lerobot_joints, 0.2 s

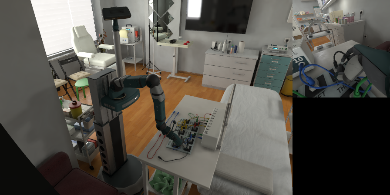R joints -2 66 108 -52 62, 651 59 902, 50 55 -67, 74 -68 0, 11, tips 18 28 107, 18 66 108, 6 43 74. Torso joints 796. Base. Camera 1026 -962 1915, -51 71 -49, 82 57 -3
{"j1.pos": -2.1, "j2.pos": 66.4, "j3.pos": 108.0, "j4.pos": -52.0, "j5.pos": 61.8, "grip.pos": 12, "thumb_x.pos": 17.8, "thumb_y.pos": 28.3, "thumb_z.pos": 106.6, "index_x.pos": 17.7, "index_y.pos": 65.8, "index_z.pos": 107.9, "middle_x.pos": 6.4, "middle_y.pos": 43.4, "middle_z.pos": 74.3, "t1.pos": 795.5, "forward.pos": 0.0, "left.pos": 0.0, "turn_left.pos": 0.0}

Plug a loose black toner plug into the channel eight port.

{"j1.pos": -3.0, "j2.pos": 67.2, "j3.pos": 106.1, "j4.pos": -50.8, "j5.pos": 61.7, "grip.pos": 12, "thumb_x.pos": 17.8, "thumb_y.pos": 28.1, "thumb_z.pos": 106.7, "index_x.pos": 17.6, "index_y.pos": 65.2, "index_z.pos": 107.9, "middle_x.pos": 6.4, "middle_y.pos": 43.4, "middle_z.pos": 74.4, "t1.pos": 795.5, "forward.pos": 0.0, "left.pos": 0.0, "turn_left.pos": 0.0}
